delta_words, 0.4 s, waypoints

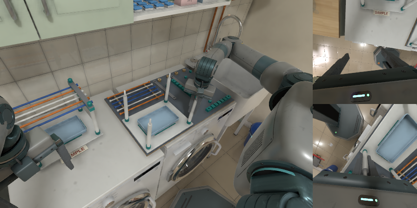R 229 616 596, 0 100 1, -90 0 43, 17. L -252 471 164, 0 100 0, 58 0 82, 128. Base. Camera 736, 5 70 71, 100 -7 0

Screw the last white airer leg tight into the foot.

R left 4 near 3 tipnear 1 cw 62 tipleft 1 close 5 L left 1 down 1 near 1 tipaway 0 B500500500
